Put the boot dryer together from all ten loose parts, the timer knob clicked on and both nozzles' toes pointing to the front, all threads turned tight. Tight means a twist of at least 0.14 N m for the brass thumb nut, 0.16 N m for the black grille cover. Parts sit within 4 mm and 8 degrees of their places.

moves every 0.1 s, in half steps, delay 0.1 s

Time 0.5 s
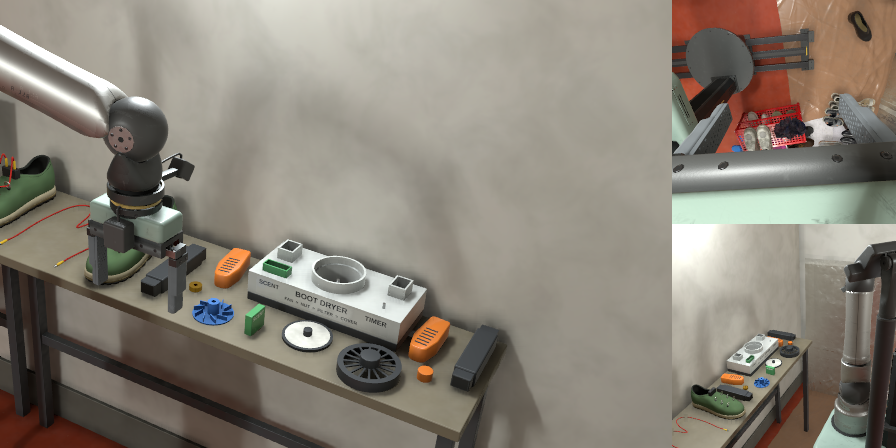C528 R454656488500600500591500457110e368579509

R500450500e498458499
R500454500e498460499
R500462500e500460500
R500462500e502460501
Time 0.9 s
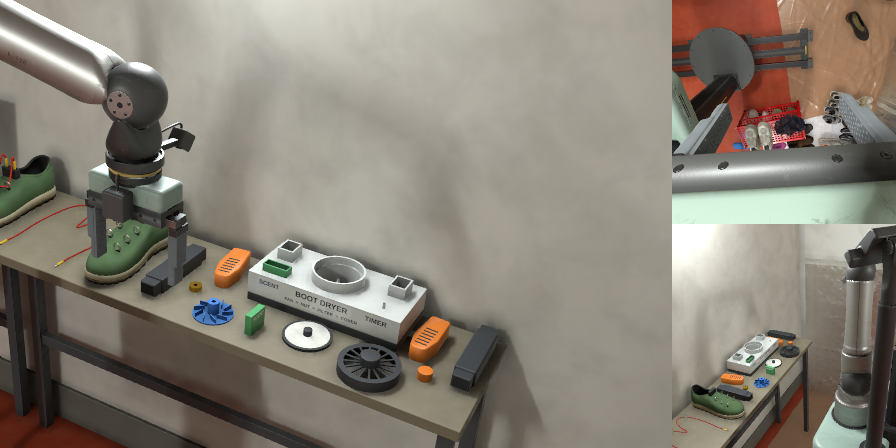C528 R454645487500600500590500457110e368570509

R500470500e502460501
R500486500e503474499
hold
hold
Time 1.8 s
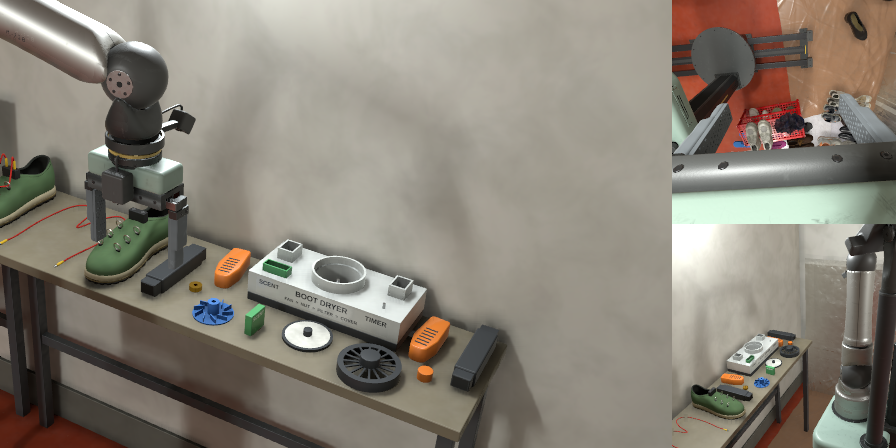C528 R454640487500600500590500457110e368562509

B500479500
B500469500
B500461500
B500453500
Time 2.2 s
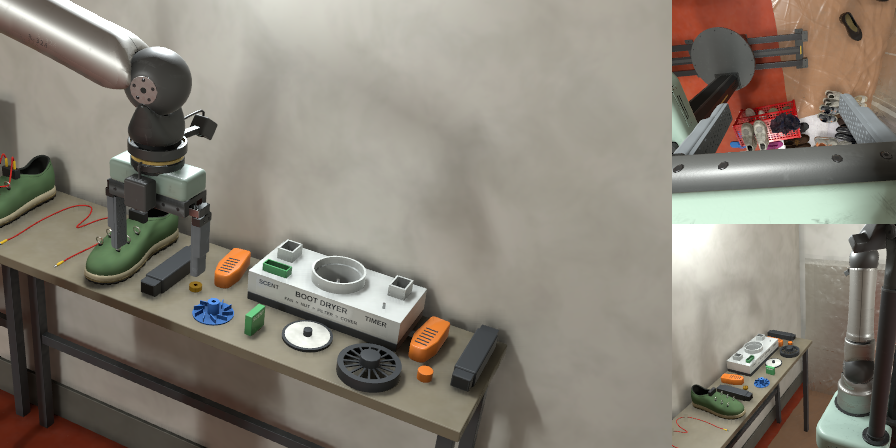C528 R464640483500600500590500457110e376562505

B500447500
B500441501
B500437501
B500435500
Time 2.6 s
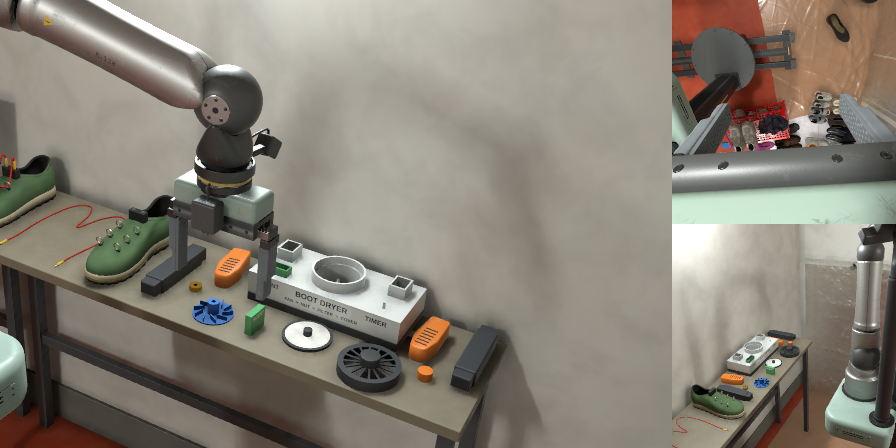C528 R486640473500600500591500458110e397562495

B500434500
B500434500
B500435500
B500438500
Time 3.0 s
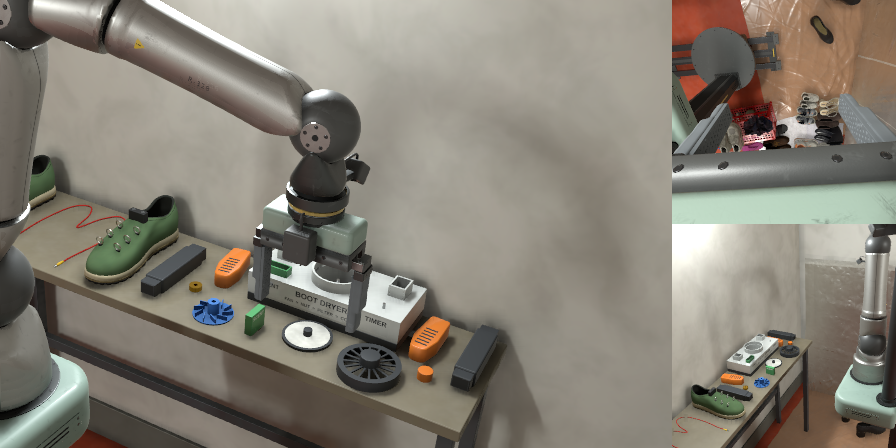C528 R513640460500600500591500458110e424562483

B500442501
B500448501
B500455500
B500462500
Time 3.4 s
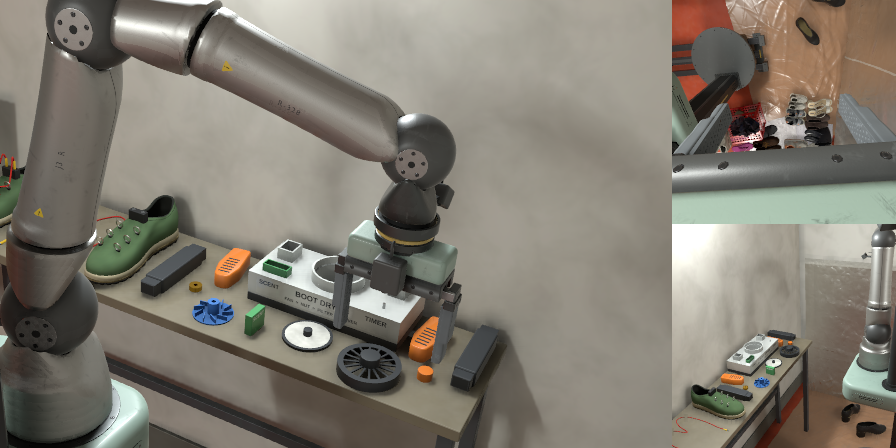C528 R536640449500600500591500458110e448562472

B500470500
B500479500
B500489500
hold
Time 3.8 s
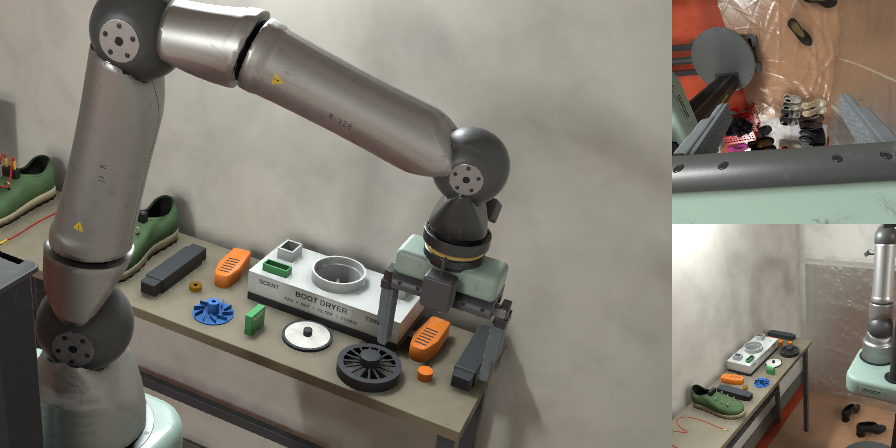C528 R547640444500600500591500458110e460562466

hold
hold
hold
hold
hold
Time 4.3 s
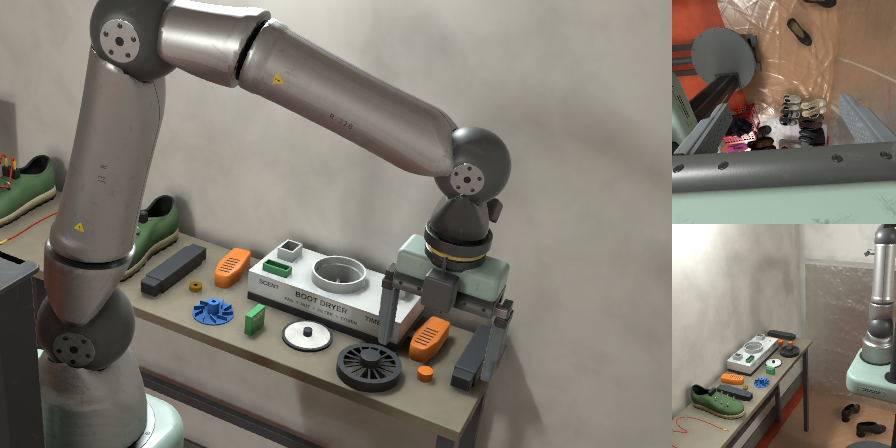C528 R547640444500600500591500458110e461562466

R489502524500500500460
R474508550500500500460
R463518573500500500460
R458530584500500500474
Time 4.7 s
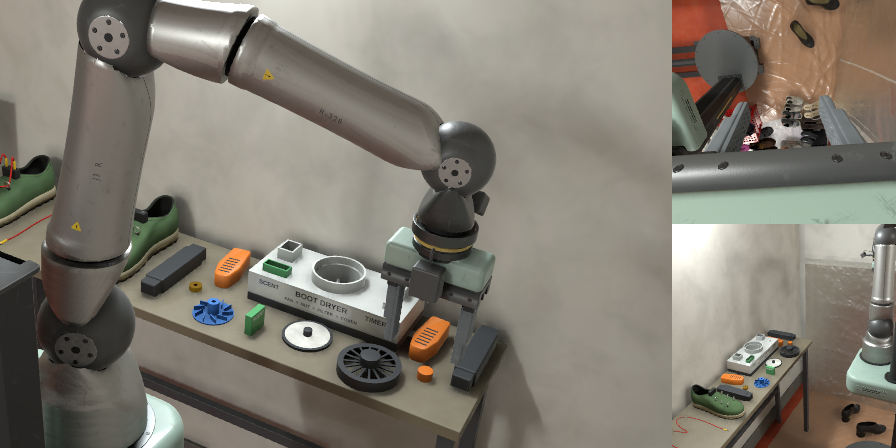C528 R543642452500600500591500458070e457562466

R456538590
R453540591
R454542589
R456542588
